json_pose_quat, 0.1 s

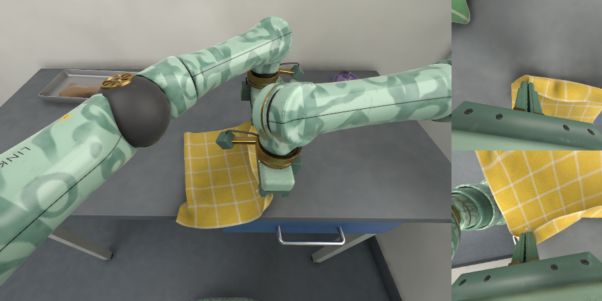R 363 -81 932, 1 0 -100, 100 -1 1, 2. L 572 -82 929, 1 1 -100, -100 0 -1, 2. Base. Head 0 52. Camera 159 0 1322, 62 0 -79, 0 -100 0
{"right": {"position": [0.363, -0.081, 0.932], "rotation": [0.001, 0.710, 0.705, 0.003], "gripper": 0.002}, "left": {"position": [0.572, -0.082, 0.929], "rotation": [0.006, -0.707, 0.707, 0.000], "gripper": 0.002}, "base": [0.000, 0.000, 0.000], "head": [-0.002, 0.908]}

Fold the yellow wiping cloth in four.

{"right": {"position": [0.363, -0.077, 0.938], "gripper": 0.000}, "left": {"position": [0.572, -0.077, 0.935], "rotation": [0.005, -0.707, 0.707, 0.001], "gripper": 0.000}, "head": [-0.001, 0.908]}
